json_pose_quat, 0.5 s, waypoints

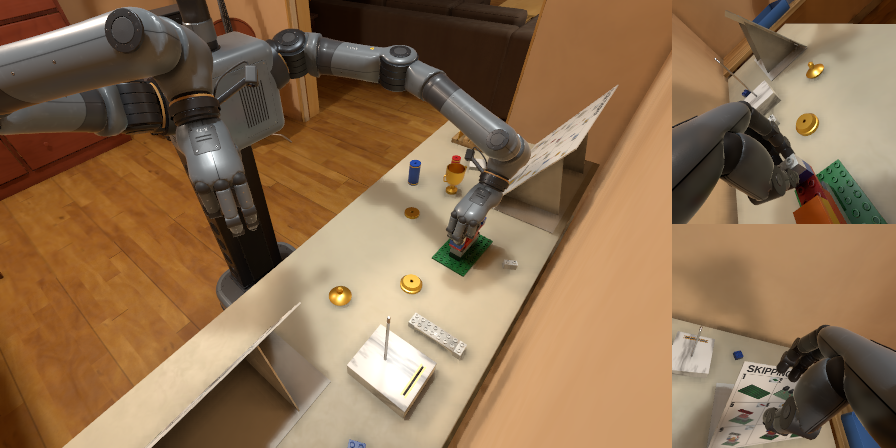R 513 -225 1166, 1 0 -100, 91 -40 1, 44, tips 17 17 123, 26 77 124, 6 77 125, -13 40 66. L 663 227 870, 1 -6 -100, 0 100 -6, 10, tips 17 -33 123, 25 -60 124, 6 -59 124, -14 -43 56. Base. Camera 903 -375 1512, -54 46 -70, 69 72 -6
{"right": {"position": [0.513, -0.225, 1.166], "rotation": [0.002, 0.838, 0.546, 0.005], "gripper": 0.044, "thumb": [0.017, 0.017, 0.123], "index": [0.026, 0.077, 0.124], "middle": [0.006, 0.077, 0.125], "ring": [-0.013, 0.040, 0.066]}, "left": {"position": [0.663, 0.227, 0.870], "rotation": [0.005, 0.002, 1.000, -0.030], "gripper": 0.010, "thumb": [0.017, -0.033, 0.123], "index": [0.025, -0.060, 0.124], "middle": [0.006, -0.059, 0.124], "ring": [-0.014, -0.043, 0.056]}, "base": [0.000, 0.000, 0.000]}

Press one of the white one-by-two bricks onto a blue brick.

{"right": {"position": [0.514, -0.225, 1.166], "thumb": [0.017, 0.016, 0.123], "index": [0.027, 0.077, 0.124], "middle": [0.006, 0.078, 0.124], "ring": [-0.013, 0.041, 0.066]}, "left": {"position": [0.663, 0.227, 0.890], "rotation": [0.002, -0.005, 1.000, -0.029], "gripper": 0.020, "thumb": [0.017, -0.027, 0.123], "index": [0.025, -0.067, 0.124], "middle": [0.006, -0.066, 0.125], "ring": [-0.014, -0.042, 0.058]}, "base": [0.000, 0.000, -0.001]}
